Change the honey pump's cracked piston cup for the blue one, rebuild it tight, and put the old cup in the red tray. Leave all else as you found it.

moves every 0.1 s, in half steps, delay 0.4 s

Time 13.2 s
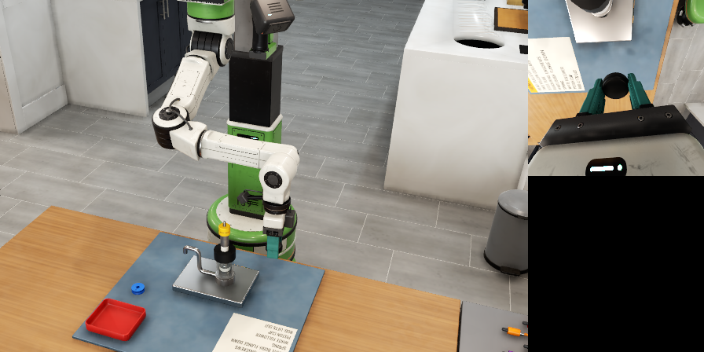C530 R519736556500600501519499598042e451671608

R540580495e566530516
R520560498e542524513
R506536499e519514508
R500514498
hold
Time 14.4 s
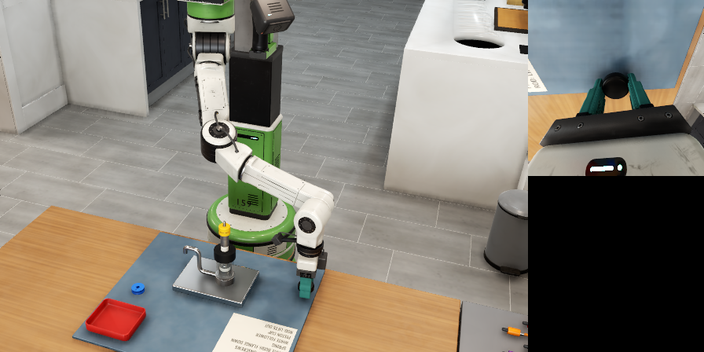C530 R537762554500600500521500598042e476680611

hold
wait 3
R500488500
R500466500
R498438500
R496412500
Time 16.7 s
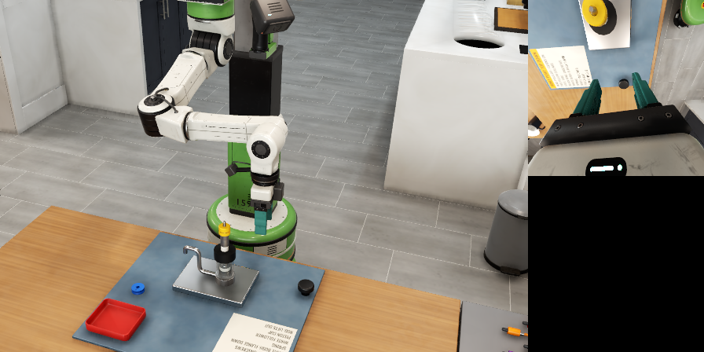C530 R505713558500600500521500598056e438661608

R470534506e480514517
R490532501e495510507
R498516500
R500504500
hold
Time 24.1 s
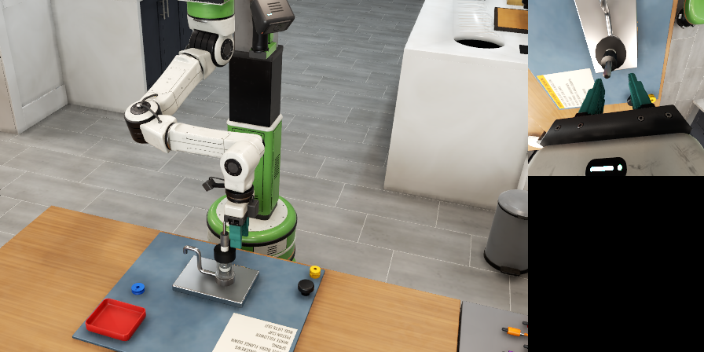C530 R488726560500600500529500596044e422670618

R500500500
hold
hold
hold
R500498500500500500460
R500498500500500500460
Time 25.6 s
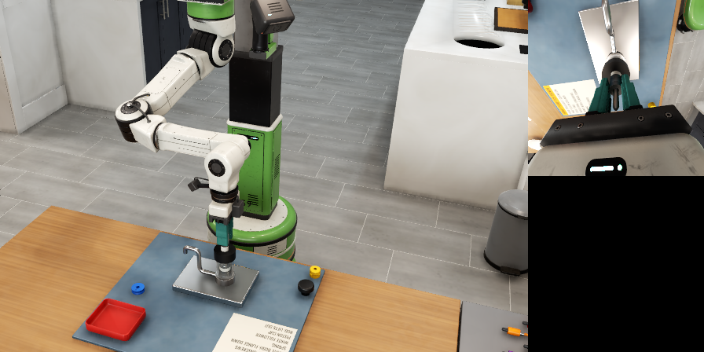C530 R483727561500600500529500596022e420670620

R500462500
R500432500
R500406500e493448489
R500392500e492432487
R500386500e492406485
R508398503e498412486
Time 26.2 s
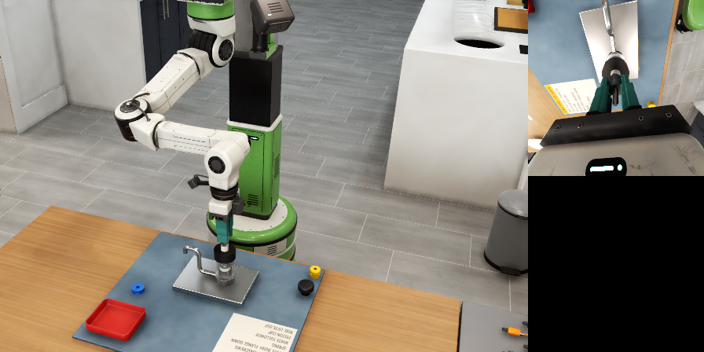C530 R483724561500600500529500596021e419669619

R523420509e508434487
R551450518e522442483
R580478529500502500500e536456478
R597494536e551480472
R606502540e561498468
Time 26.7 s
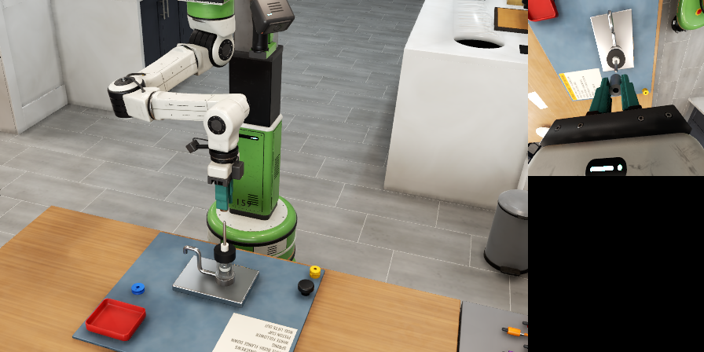C530 R484695561500600500529500596021e418647615

R605502538500502498500e567498470
R606510540
R597530536500502500500
R582556530
R559582521
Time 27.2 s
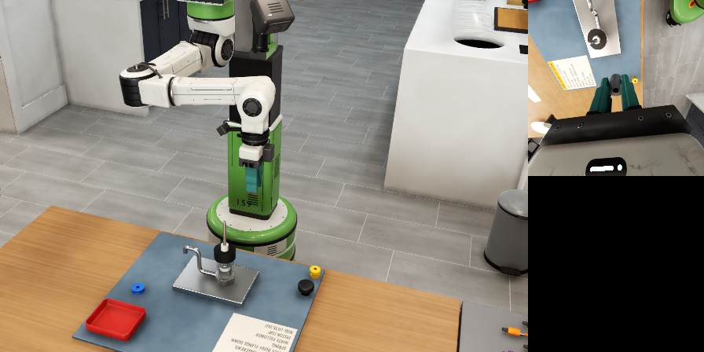C530 R504691569500600500530500595021e429641610

R534600514e528554497
R517608506e509558505
R504610502e507572509
R500612500e506576513
R500612502
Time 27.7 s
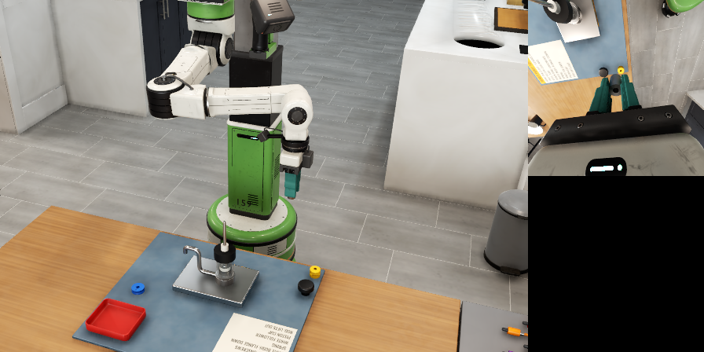C530 R527702577499600500531500595021e445648604

R500610500
R500610500
R500606500e512552517
R500596502e514542514
R498576500
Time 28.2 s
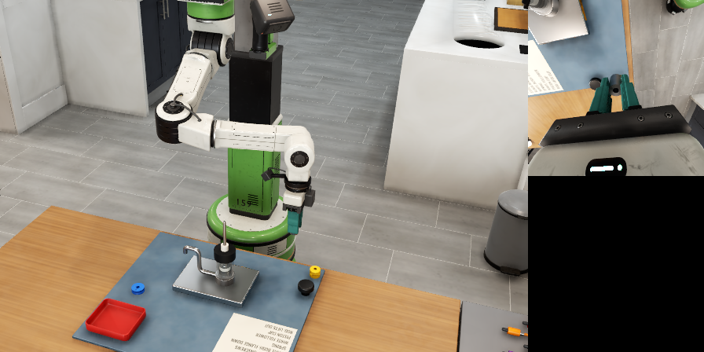C530 R529735578500600500531500595021e449669608

R498548500
R500524500
hold
R500500502
hold
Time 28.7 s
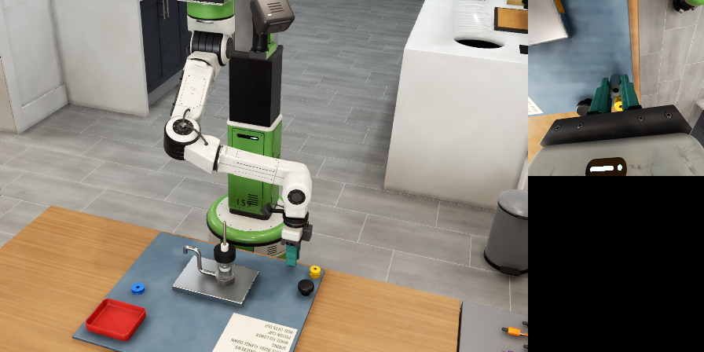C530 R529758578500600500531500595021e452679611

hold
R500500500500500500540
R500500500500500500540
R500498500500502500540
R500498500500502500540
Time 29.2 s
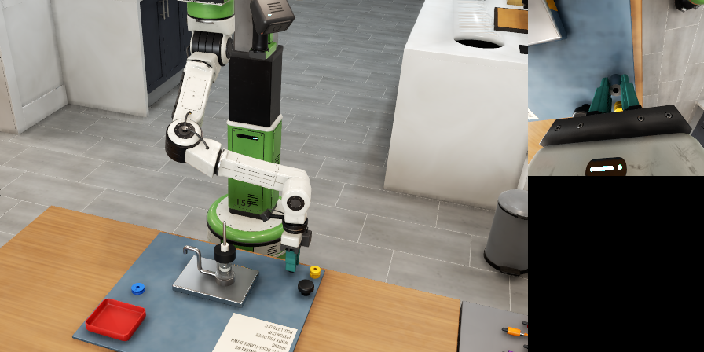C530 R529761578500600500531500595021e453681612

R500500500500500500540
R500500500500500500533
hold
hold
hold
hold
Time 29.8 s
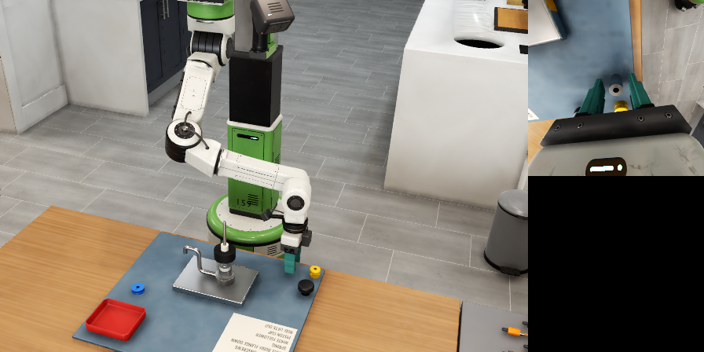C530 R529761578500600500532500595052e453681612

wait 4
R500494500
R500476500
R500452500
R500424502e484460486
R500402500e482446482
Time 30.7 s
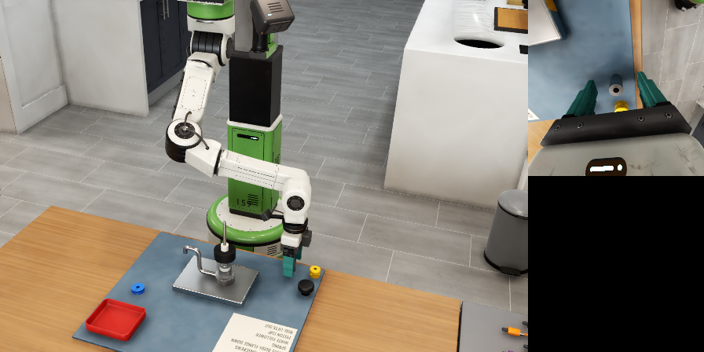C530 R529761578500600500532500595072e453681612

R498390500e484442482
R500388500e486444486
R500390500e490446487
R500390500e492440487
R496390498e493440489
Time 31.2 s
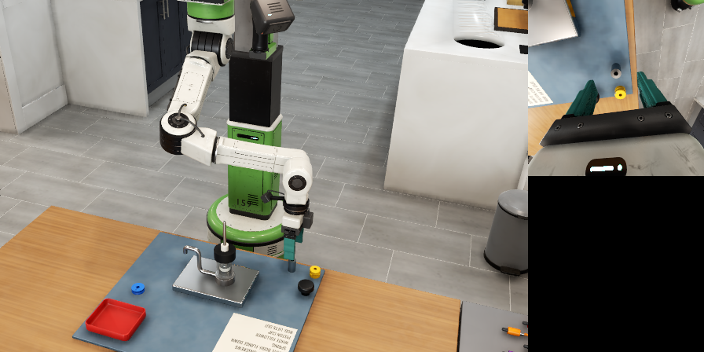C530 R529740578500600499532500595072e449670608

R491390495502500502500e493438491
R474400485503500508500e493436493
R452412472506500513500
R430436456508502519500e496440497
R415464448509502525500
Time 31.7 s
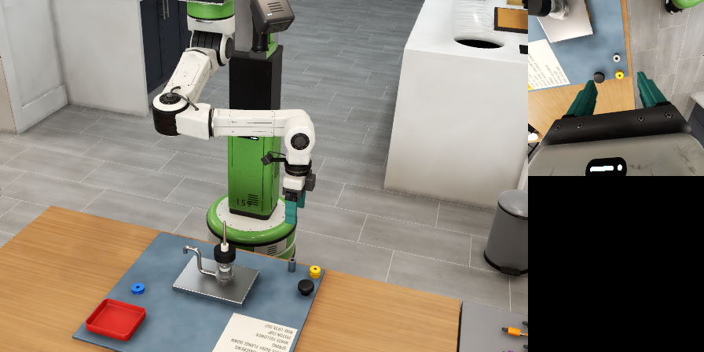C530 R528714578500600500532500595072e447658605

R406490443509502527500
R406510443509502525500e508434499
R417542450507502523500e510456499
R432564458504502520500e514508496
R459594475503500512500e513548494
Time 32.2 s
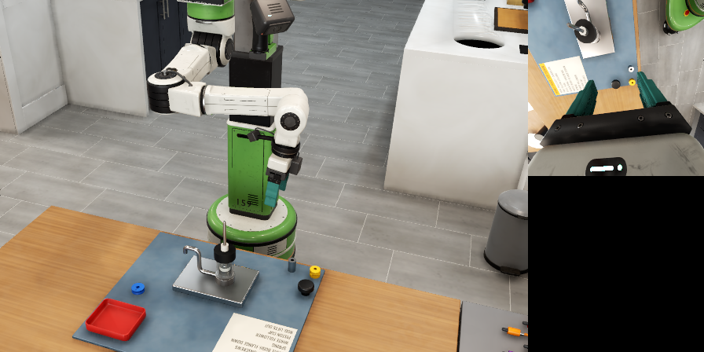C530 R512697568484599506533500594072e445643604

R478604489501500506500
R494608497
R494608501
R479592509e493548505
R460570517500500500500
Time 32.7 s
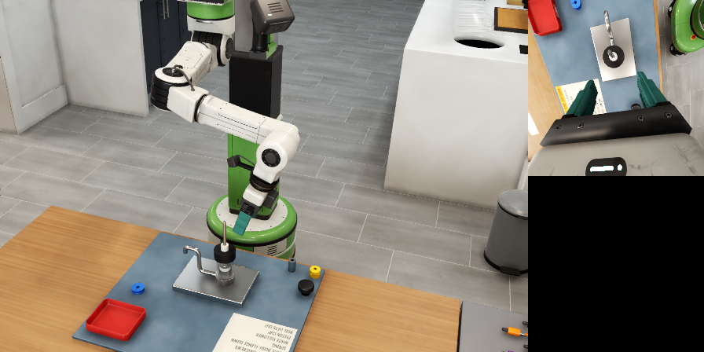C530 R494716557468594512534500594072e448643604

R450542518
R456520517
R473506511
hold
hold
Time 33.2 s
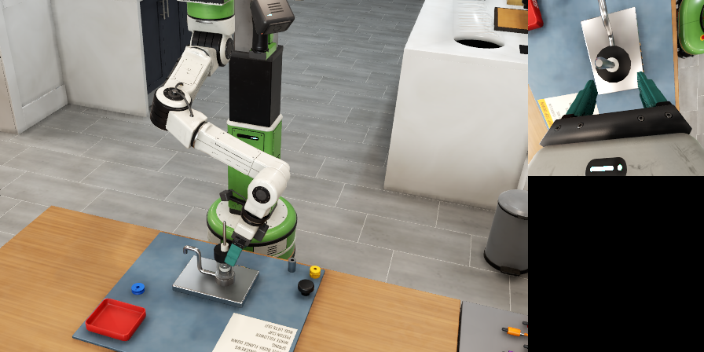C530 R488737559468594512534500594072e446654605

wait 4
R500498500500500500460
R500498500500500500460
R500498500500500500460
hold
hold
R500500502500500500460
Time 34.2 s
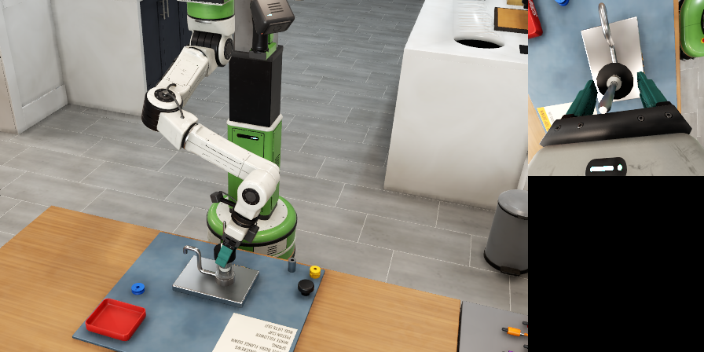C530 R484738561468594512534500594072e440656607

R500500500500500500490
R500500500500500500490
R500500500500492500490
R500500502500476500500
R500500502498454500500e488486501
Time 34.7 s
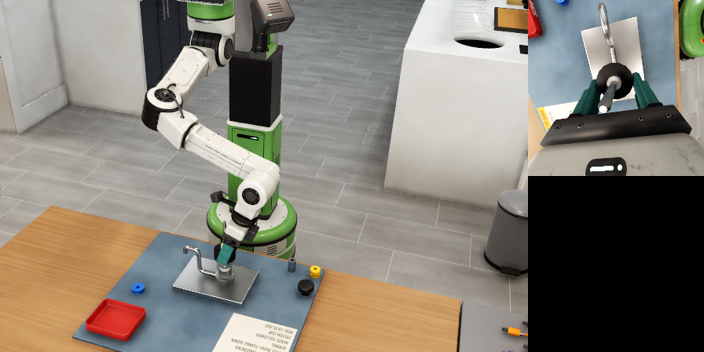C530 R484738561468594512534500594057e440656607

R500500504498434500500
R500500504498416500500e471478508
R498500504498402500500
R498500504500394500500e452470516
R498500504500392498500
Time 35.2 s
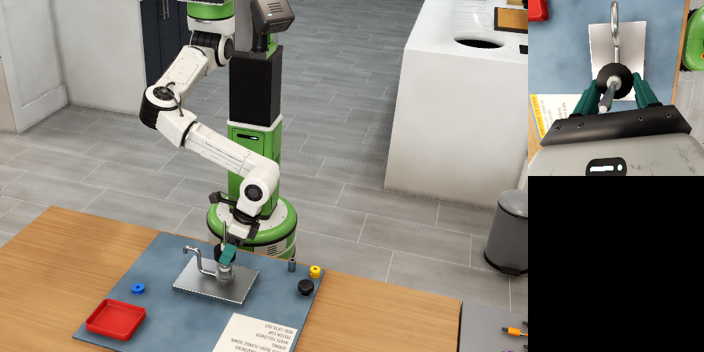C530 R484738561466594504511500599057e439654607

R496500502500392498500e441466525
R496500502500392498500
R496500500500392498500
R496500500500392498500
R496500500500390498500e463450525
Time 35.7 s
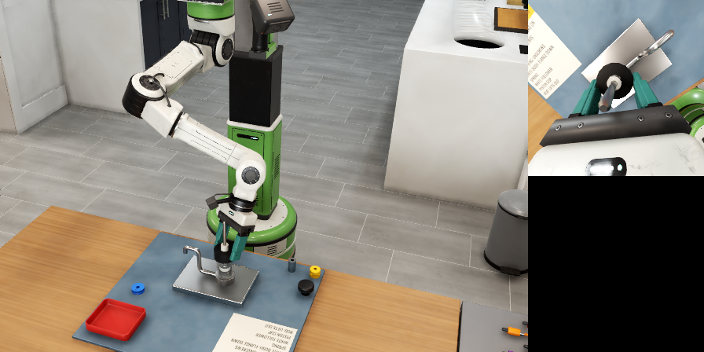C530 R483738562479594473421500562057e426646611

R496500498500390498500
R496500498500400500500e486452514
R498500498502412500500e497464506
R498500498502428500500
R500500498500448498500e513478494
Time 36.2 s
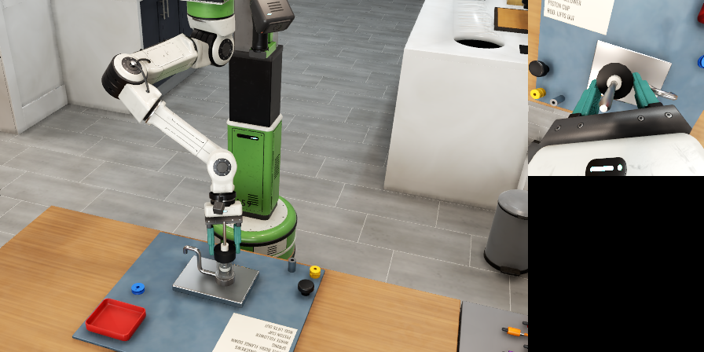C530 R482738562508594467403500477057e416638617

R500500498500468498500e502494500
hold
hold
R502500500
hold
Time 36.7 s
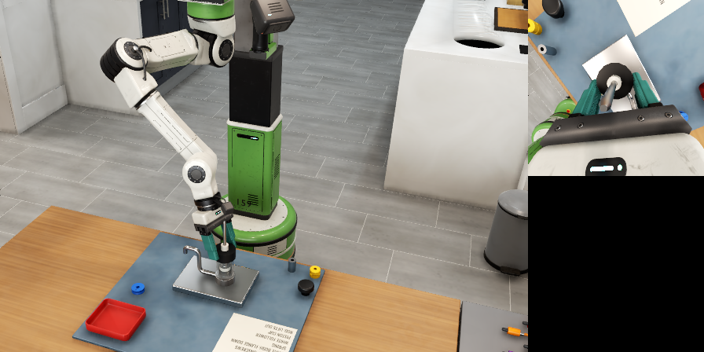C530 R482738562527594479439500421057e416628618

R502500500500500500515
hold
hold
hold
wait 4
R498498500500502500500
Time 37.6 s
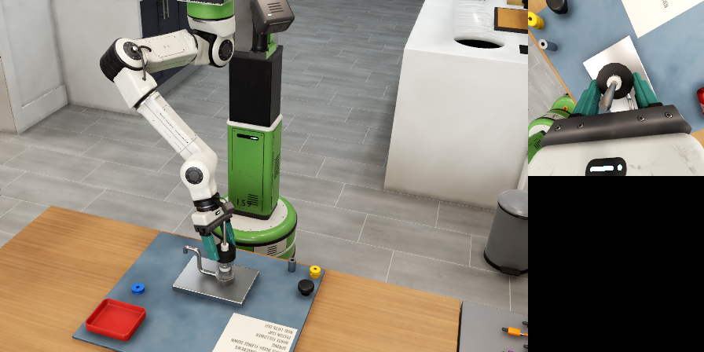C530 R482738562527594479440500420061e416628618

R500500502500514500500
R500500502500532500500
R502500504502556500500e462566519
R502500502500578500500
R502500502500596500500
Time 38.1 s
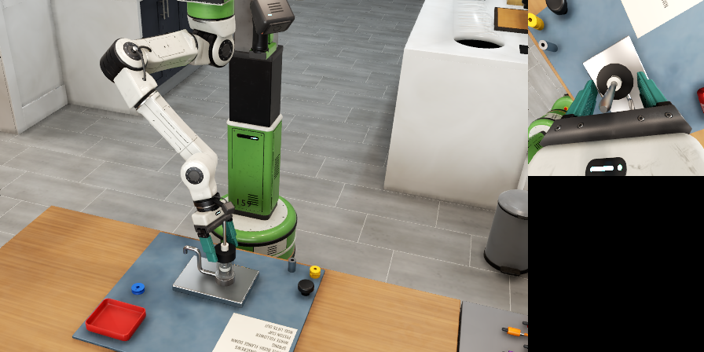C530 R482738562526594478437500422072e415629618

R504500500500606500500
R506500499500610500500
R504500500498612500500
R504500500498612502500
R504500500500612502500e563536468
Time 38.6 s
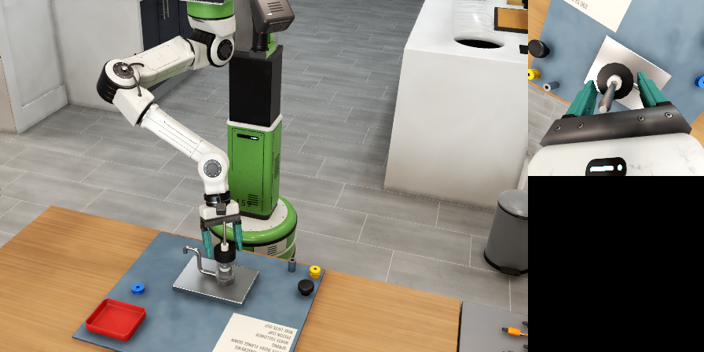C530 R482738562509594468403500474072e410643621

R504498498500612500500
R502498498500612500500e563520472
R502500498500612500500e563514474
R502498496500612500500
R500500496500612500500
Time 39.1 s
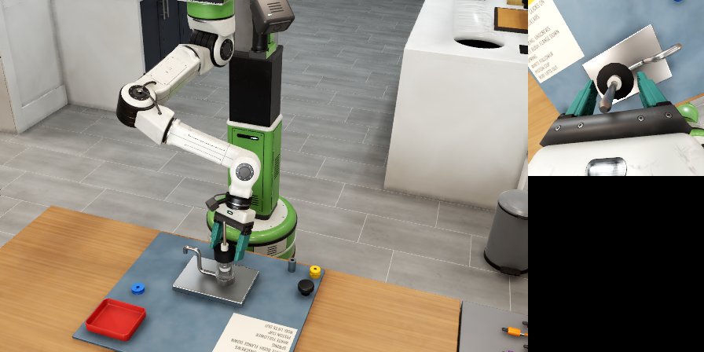C530 R483738562477594475427500568072e422656614

R500500496500612500500e539522491
R500500496500610502500
R498498496500610500500
R496500498500612500500e504516503
R496500498500612500500
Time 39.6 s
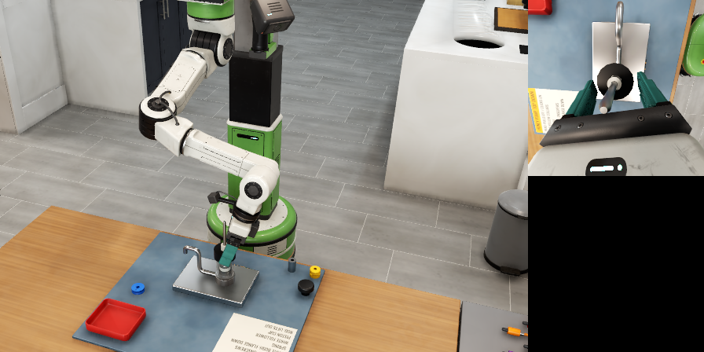C530 R484738561468594510531500595072e438664609

R496498498500610500500
R496498500500610500500e464518517
R494498501500612502500
R496500500500612500500e442524533
R496500502500612500500
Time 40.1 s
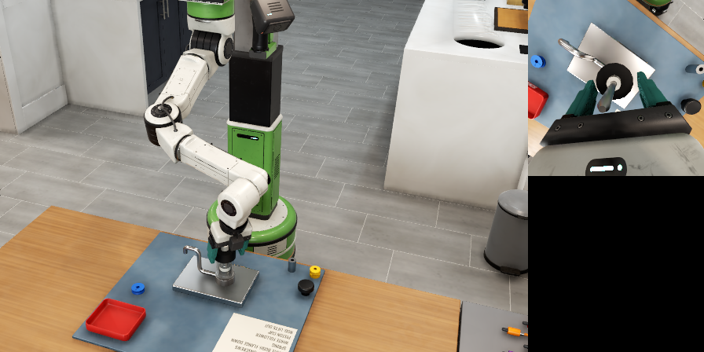C530 R483738560492594533597500524072e439669610

R496498502500612500500
R498500504500610500500
R496500502500610500500
R498500504500602500500
R500498504500590500500
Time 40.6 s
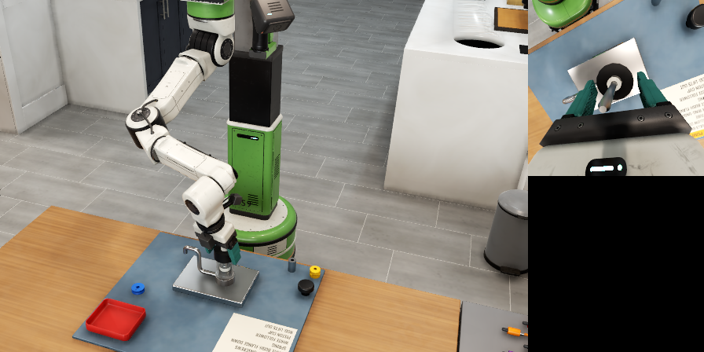C530 R482738560521594527578500438072e427674617

R500498504500568500500
R500500502500546500500e489520524
R500500500500524500500
hold
hold
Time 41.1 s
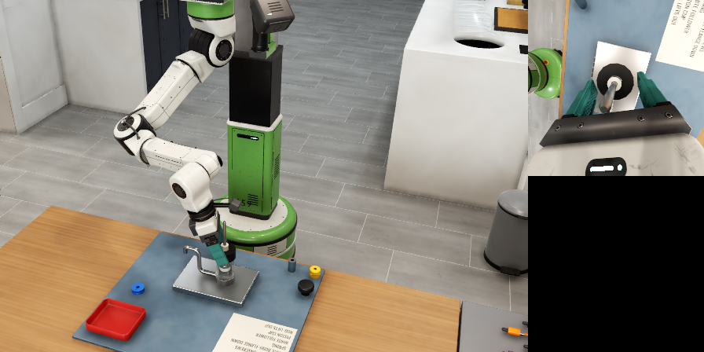C530 R482738561534594500500500400072e415687632

R500500502500500500460
R500500502500500500460
R500500500500500500460
R500500500500500500460
R500500500500500500460
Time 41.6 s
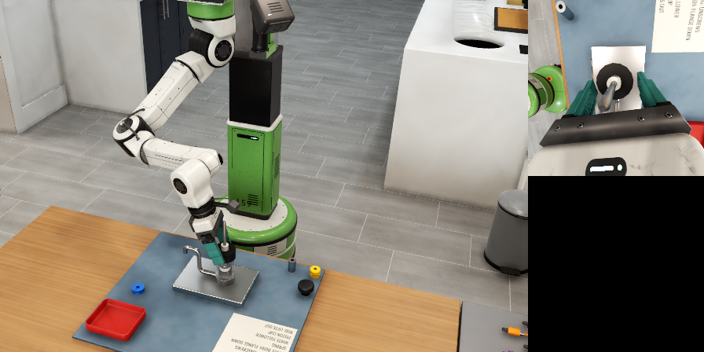C530 R481738561534594494484500401072e414690635

R500500500500500500490
R500500500500498500490
R500500500500484500490
R500500500500468500500
R500500500500444500500
R502500498500424500500
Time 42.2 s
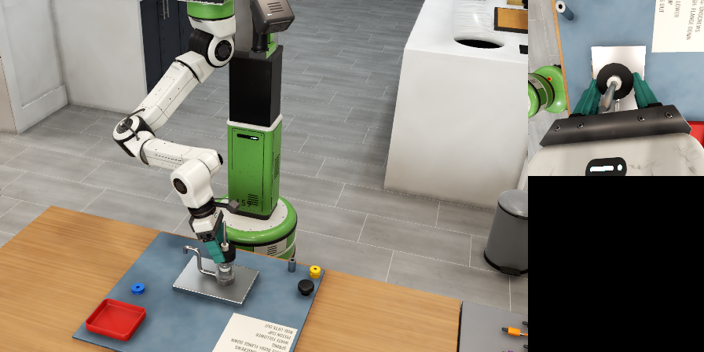C530 R481738561534594494484500401057e414690636

R502502498500406502500e533450444
R502500498500394502500
R504500498500390502500
R504500498500390500500e564456444
R504500500500390500500
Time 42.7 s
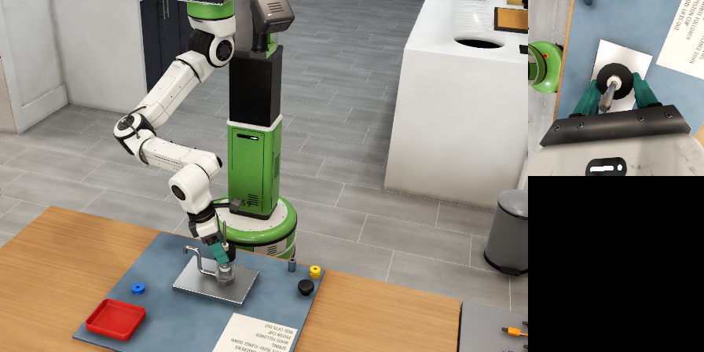C530 R482738561533594510530500405057e418682626

R504500500500388502500
R504500502498388500500e552472467
R504500502498388500500
R504500503500390500500
R504500503500390500500e517484490
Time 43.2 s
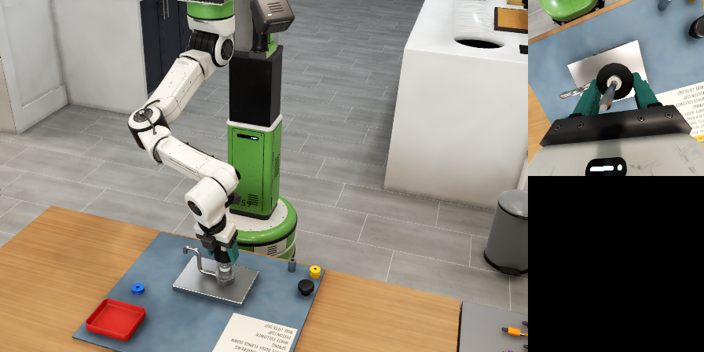C530 R482738560513594532593500464057e431673615

R504500503498388500500
R502500504498388500500e488480497
R503500506498390500500
R501500506498390500500
R501500506500390500500e459474509
